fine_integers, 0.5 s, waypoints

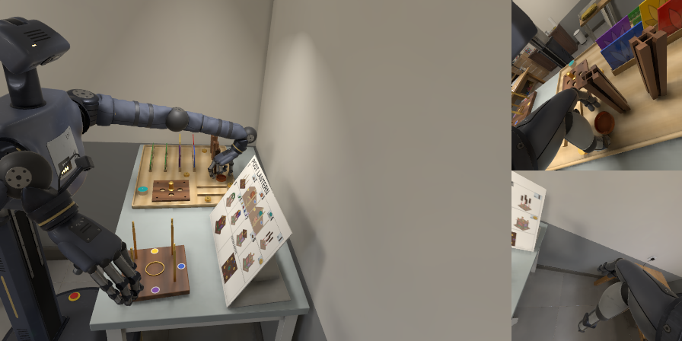R 400 -421 328, 0 0 -100, 97 -26 0, 96, tips 15 -12 123, 21 106 124, 4 106 125, -13 107 122, -28 104 102. L 534 456 34, 0 0 -100, 94 34 0, 59, tips 15 -10 124, 24 -84 126, 6 -84 125, -10 -40 66, -21 -39 59. Base. Camera 615 -836 817, 5 87 -50, 99 1 11
40032,-42120,32838,-24925,-19111,-39,9600,1495,-1206,12306,2111,10567,12423,396,10634,12532,-1254,10670,12162,-2814,10437,10222,53386,45611,3411,-17980,-25739,-36,5935,1517,-960,12441,2376,-8356,12554,604,-8434,12539,-968,-3999,6605,-2093,-3892,5925,0,0,0

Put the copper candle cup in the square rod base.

39951,-42069,32880,-24924,-19116,-46,9600,1492,-1200,12307,2113,10562,12425,393,10631,12533,-1256,10666,12164,-2816,10434,10224,53303,45655,3285,-17980,-25738,-82,5545,1510,-1196,12439,2378,-8239,12553,603,-8184,12540,-974,-4006,6544,-2131,-3886,5973,14,0,0
